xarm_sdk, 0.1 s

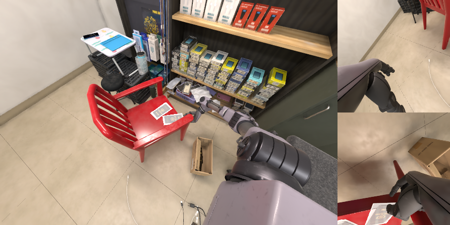R 359 -519 311, 79 58 -21, -41 26 -87, 9, tips 15 29 124, 22 64 125, 5 43 74, -11 40 66, -27 38 60. L 319 330 477, -12 19 -97, -99 4 13, 96, tips 15 12 123, 26 -105 124, 5 -106 125, -16 -106 122, -40 -102 103. Base. Head -54 59. Camera 200 -56 1157, 30 -42 -85, -81 -58 0
right.set_servo_cartesian([358.9, -518.8, 311.3, -103.2, 26.2, -59.8])
right.set_gripper_position(83)
right.move_thumb(15.2, 29.2, 123.9)
right.move_index(21.9, 63.6, 125.4)
right.move_middle(5.0, 43.5, 74.3)
right.move_ring(-11.3, 40.1, 66.3)
right.move_little(-27.0, 37.6, 59.7)
left.set_servo_cartesian([319.2, 329.6, 477.4, 172.3, 10.6, -93.9])
left.set_gripper_position(850)
left.move_thumb(15.0, 12.0, 123.1)
left.move_index(25.9, -105.4, 124.4)
left.move_middle(5.0, -106.2, 125.3)
left.move_ring(-16.1, -106.3, 121.7)
left.move_little(-39.7, -102.0, 103.2)
base.move(0.0, 0.0, 0.0)
head.move(-54.3, 58.5)

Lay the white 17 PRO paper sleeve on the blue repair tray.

right.set_servo_cartesian([365.4, -514.1, 311.3, -103.2, 26.2, -59.8])
right.set_gripper_position(19)
right.move_thumb(15.2, 36.2, 122.9)
right.move_index(20.9, 56.6, 123.4)
right.move_middle(5.0, 43.5, 73.3)
right.move_ring(-11.3, 40.1, 65.3)
right.move_little(-27.0, 37.6, 58.7)
left.set_servo_cartesian([319.3, 329.7, 477.3, 172.3, 10.6, -93.9])
base.move(0.0, 0.1, 0.0)
